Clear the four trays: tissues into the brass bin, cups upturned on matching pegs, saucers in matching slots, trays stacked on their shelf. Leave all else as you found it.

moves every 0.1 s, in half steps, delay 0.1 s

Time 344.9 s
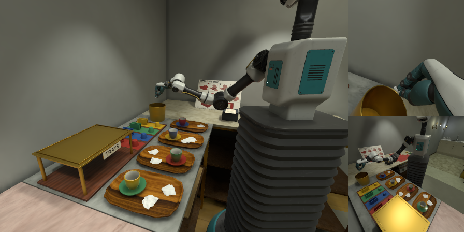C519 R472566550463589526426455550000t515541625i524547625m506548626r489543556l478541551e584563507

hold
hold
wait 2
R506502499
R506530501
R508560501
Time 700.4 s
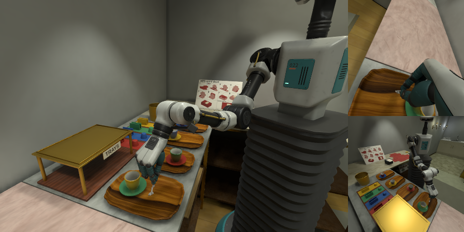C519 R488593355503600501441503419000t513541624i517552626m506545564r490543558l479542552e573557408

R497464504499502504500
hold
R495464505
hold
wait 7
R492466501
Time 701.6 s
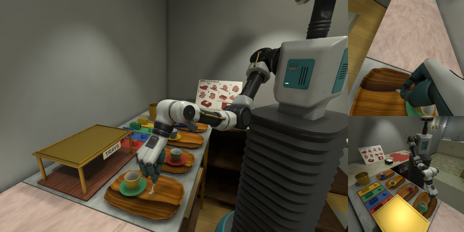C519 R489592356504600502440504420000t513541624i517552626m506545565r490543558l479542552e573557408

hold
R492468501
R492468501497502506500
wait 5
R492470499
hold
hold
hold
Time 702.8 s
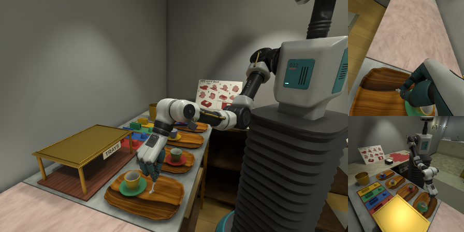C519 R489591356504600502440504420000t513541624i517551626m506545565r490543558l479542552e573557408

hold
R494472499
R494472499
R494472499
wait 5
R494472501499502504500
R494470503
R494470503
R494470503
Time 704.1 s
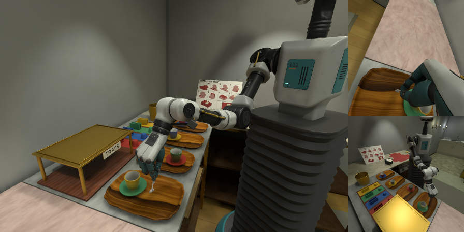C519 R488590357504600502440503420000t513541624i517551626m506545565r490543558l479542552e572557408

R494470503499502504500
hold
R494470503499502504500
hold
hold
R492470501
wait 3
R492472501499502506500
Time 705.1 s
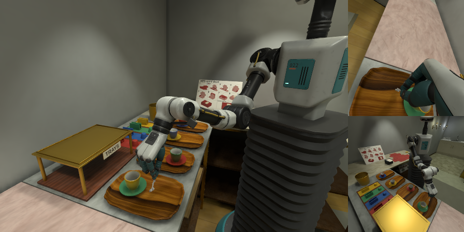C519 R488590357505600502439505421000t513541624i517551626m506545565r490543558l479542552e572557408

hold
hold
hold
R492474499
R492474499
hold
hold
R492474499
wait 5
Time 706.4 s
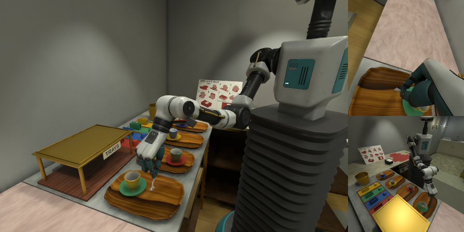C519 R488589358504600502438504421000t513541624i517551626m506545564r490543558l479542552e572557408

R494476499497502504500
hold
hold
R494476501
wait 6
R495474507500502504500
R493470511500504502500
hold
R493470511
R491470511
R491470511
R491470511500504504500
hold
R489468511
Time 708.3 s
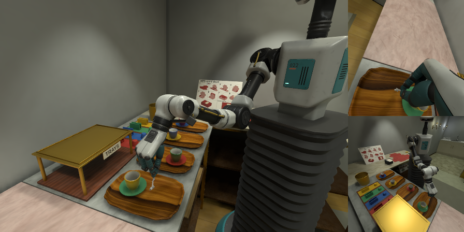C519 R488588358505600502437505422000t513541624i517551626m506545564r490543558l479542552e572557409

hold
hold
hold
R489468509
hold
hold
R489468509
hold
hold
R487468510
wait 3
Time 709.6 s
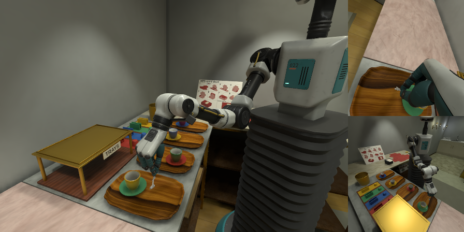C519 R488588359507600502437506423000t513541624i517551626m506545565r490543558l479542552e572557409

hold
R487470510
hold
R487470508499504506500
hold
R487470508
R487470508
R487470508
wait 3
R487472508
hold
R487472508
hold
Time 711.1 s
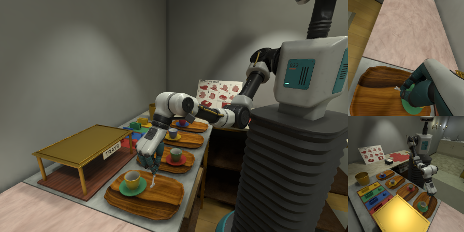C519 R488587360507600502436506424000t513541624i517551626m506545565r490543558l479542552e571557409

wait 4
R489472509
R487470512499502506500
hold
R487470512
R487470512499504506500
hold
R487470512
hold
hold
hold
R487472512
hold
R487472512
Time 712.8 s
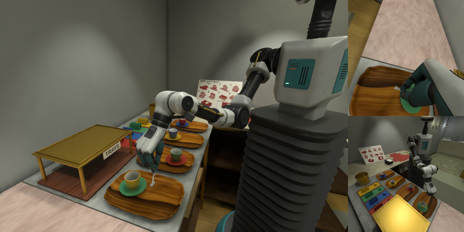C519 R488586360507600502435506424000t513541624i517551626m506545565r490543558l479542552e571557409

hold
R487472512
hold
R487472512
hold
R487472512
hold
R487472512
R487472512499504506500
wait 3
R487472512
hold
hold
R485474512
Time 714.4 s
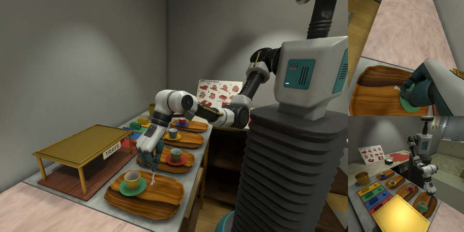C519 R488585361508600502435507425000t513541624i517551626m506545565r490543558l479542552e571557410

hold
hold
hold
R485474512
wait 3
R487476512
hold
hold
R489476511501502506500
hold
hold
R488476514501504506500
R488474516
R488472518
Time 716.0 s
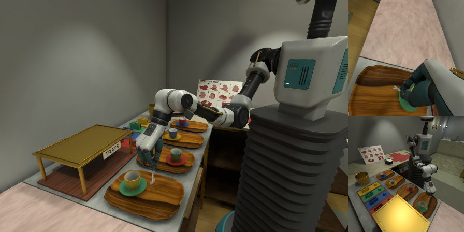C519 R487584362507600502434506425000t513541624i517551626m506545564r490543558l479542552e570557410

R488472518500504504500
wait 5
R486472518
hold
R486472518501504506500
hold
hold
hold
hold
R486472518
R486472518501504506500
hold
hold
hold
hold
R486472518
hold
R486472518499504506500
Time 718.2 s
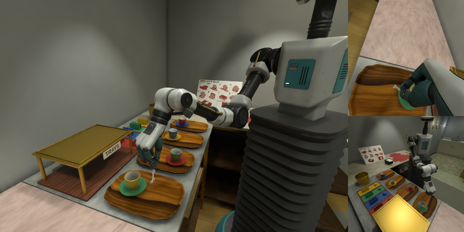C519 R487584362508600503433507426000t513541624i517551626m506545564r490543558l479542552e570557410

hold
hold
hold
hold
R484472518501504506500
hold
hold
hold
hold
R484472518
hold
hold
hold
R484474518499504506500
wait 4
R484474518
hold
R484474518501504506500
hold
hold
R484474518
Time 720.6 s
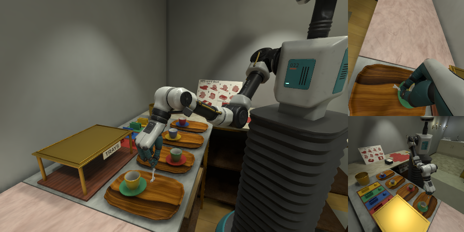C519 R487583363509600503433508427000t513541624i517551626m506545564r490543558l479542552e570557410

hold
R484474518
hold
R484474518
hold
R484474518
R484474518501504506500
hold
R484474518
hold
R484474518
hold
R484474520
hold
R484474520501506506500
hold
hold
R484474520
hold
hold
R484474520
hold
hold
R484474520
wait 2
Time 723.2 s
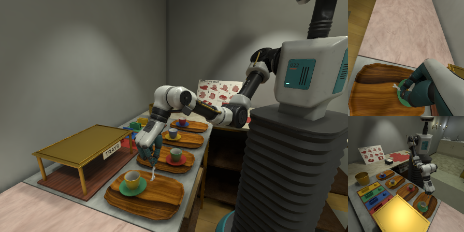C519 R487583364510599503431509428000t513541624i517551626m506545564r490543558l479542552e569556411

R484474520
hold
hold
hold
hold
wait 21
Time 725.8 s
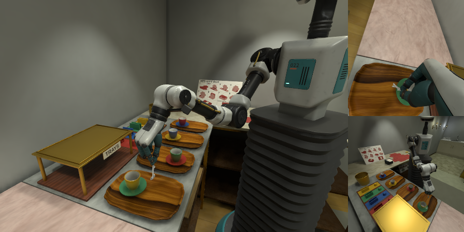C519 R486582365509600503431509428000t513541624i517551626m506545564r490543558l479542552e569556411

hold
hold
hold
hold
hold
R488480514
hold
hold
R488480514
hold
hold
R488480516
R488478516499504506500
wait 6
R490480515
hold
R490480515
hold
R490480517
hold
hold
R490480517
hold
R490480517
R488480518501504506500
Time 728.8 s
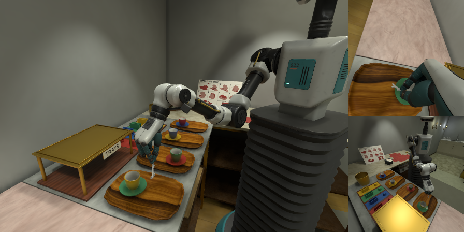C519 R486581366509600502430508429000t513541624i517551626m506545564r490543558l479542552e569556411

hold
hold
R490480517
hold
R490480517
hold
R490480517
hold
R490480517
hold
hold
hold
hold
hold
R488478520500504504500
R487476524
R487476526502506504500
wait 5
R487476524
hold
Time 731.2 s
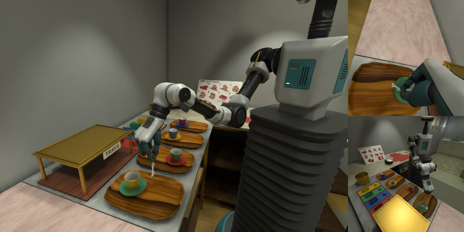C519 R486580367510599503429509430000t513541624i517551626m506545564r490543558l479542552e568556412

hold
hold
hold
R487476522500504504500
hold
R487476522
hold
R485476522
hold
hold
R485476522501504506500
hold
hold
hold
R485476522
R485476522501504506500
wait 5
R485476522501504506500
hold
hold
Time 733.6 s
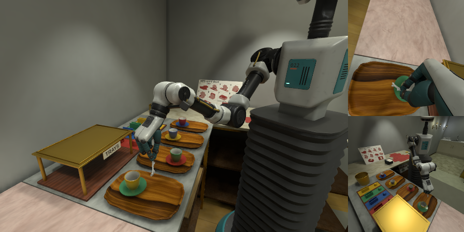C519 R486580368511599503428510431000t513541624i517551626m506545564r490543558l479542552e568556412

hold
hold
R484476520501504506500
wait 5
R484476520501504506500
R485476522
hold
hold
R485476522501504506500
hold
hold
hold
hold
R484476520501504506500
R484476520
R484476520
hold
R484476520
R484476520501504506500
hold
R484476520
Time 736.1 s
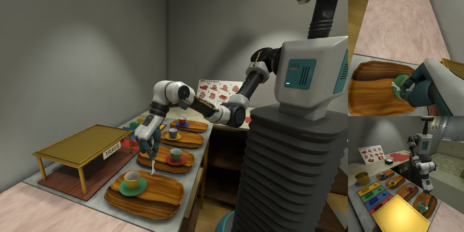C519 R485579369512599503428511432000t513541624i517551626m506545564r490543558l479542552e567556412

hold
R484476520
hold
R484476520
R484476520501504506500
hold
hold
hold
R484476520
hold
hold
hold
R484476518
hold
R484476518
hold
R484476518501504506500
R484476518
hold
R484476518
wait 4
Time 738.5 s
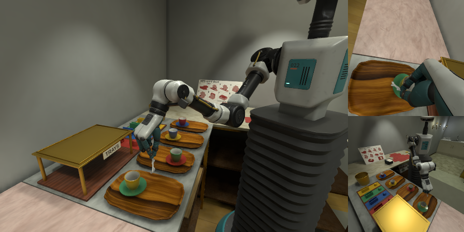C519 R485579369512599503427511433000t513541624i517551626m506545564r490543558l479542552e567556413

hold
R484476518
hold
R484476520501504506500
hold
hold
hold
R484476520
hold
hold
hold
R484476520
hold
hold
hold
hold
R484476520
R484476520501504506500
hold
hold
hold
R484476520
hold
hold
hold
hold
R484476520
hold
hold
hold
R484476520501504506500
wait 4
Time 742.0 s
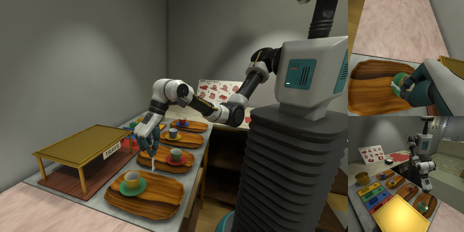C519 R485578370513599503426512434000t513541624i517551626m506545564r490543558l479542552e566556413

hold
R484476520
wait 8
R484478518
hold
R484478518
hold
R484478518501504506500
hold
hold
R484478518
hold
hold
hold
R486478518
hold
R486478520
hold
hold
hold
hold
hold
R486478520
hold
R486478520501504506500
hold
hold
hold
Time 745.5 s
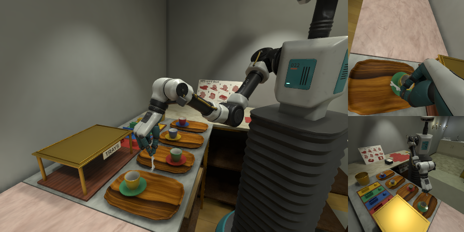C519 R484577371513599503425512435000t514540624i517551626m506545564r490543558l479542552e566556413

hold
R484478520
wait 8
R486478520
hold
hold
hold
hold
hold
R486478520
hold
R486478520501504506500
hold
hold
hold
hold
R486480520
hold
hold
R484480520
hold
R486480520
hold
R486480520
hold
hold
R486480520
R486480520501504506500
hold
hold
R484480520
hold
hold
hold
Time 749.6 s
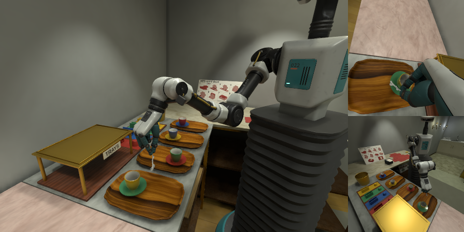C519 R484577372513599503424512436000t514540624i517552626m506545564r490543558l479542552e566556414

R484480520
hold
hold
hold
R485480522
hold
hold
R484480520501504506500
hold
R486480520
hold
hold
hold
hold
hold
hold
R486480520
hold
hold
hold
R486480520
hold
R486480520501504506500
hold
hold
R486482520
hold
R486482520
hold
R486482520
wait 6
R487482522
hold
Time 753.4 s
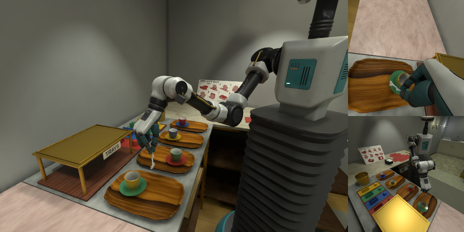C519 R484576373514599503424513437000t514540624i517552626m506545564r490543558l479542552e565556414

hold
hold
R485480522
hold
R485480522501504506500
hold
hold
hold
hold
hold
hold
hold
hold
R487482522
hold
hold
hold
R485480524501504506500
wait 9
R485482524501504506500
hold
hold
hold
hold
hold
hold
R487482524
hold
hold
hold
R487482522502504504500
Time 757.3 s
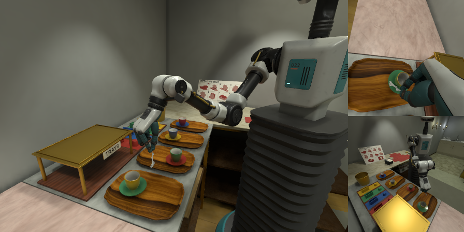C519 R483575374514599503423513438000t514540624i517552626m506545564r490543558l479542552e565555415

hold
R487482522
hold
hold
hold
R487482522
hold
R487482522
hold
hold
hold
hold
R487482522
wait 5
R485482522501504506500
hold
R485482522
hold
R485482522
hold
hold
hold
R487482522
hold
hold
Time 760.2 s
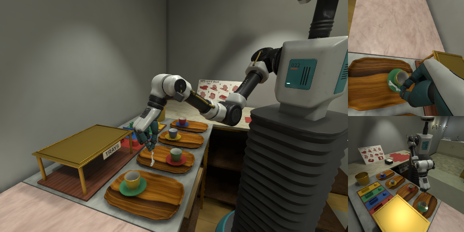C519 R483575375514599503422513438000t514540624i517552626m506545564r490543558l479542552e564555415

R487484522500504504500
hold
hold
hold
R487484522
hold
hold
hold
hold
hold
R489484522
hold
hold
hold
hold
R489486522
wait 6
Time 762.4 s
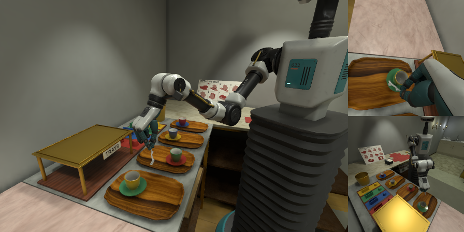C519 R483574376515599503422513439000t514540624i517552626m506545564r490543558l479542552e564555416

R489486522
R489486522502504504500
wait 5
R489484522500506504500
R489484524
R489484524
hold
R487484524
hold
R487484524
hold
R487484524
hold
R487484524
hold
hold
R487484524
hold
hold
R487484524503504506500
hold
hold
